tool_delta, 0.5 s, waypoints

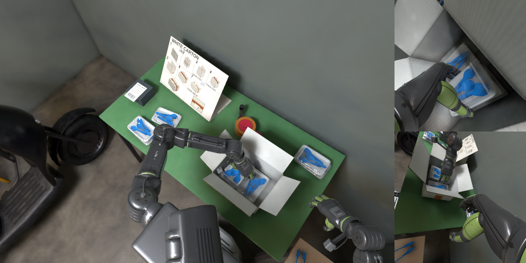R 379 1043 174, 0 100 1, -36 -1 93, 71, tips 15 4 124, 21 89 126, 4 90 125, -13 91 122, -28 92 108. L 114 1244 424, -18 94 28, -72 -32 61, 96, tips 14 14 122, 21 -101 126, 4 -104 125, -13 -100 122, -28 -98 105. Base. Camera 1311, -6 89 46, 100 7 0

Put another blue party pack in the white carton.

R500500500500500500501t500500500i500500500m500500500r500500500l500501499 L500504502500500500489t500494502i499506501m500501500r500501500l500499499 B500500500
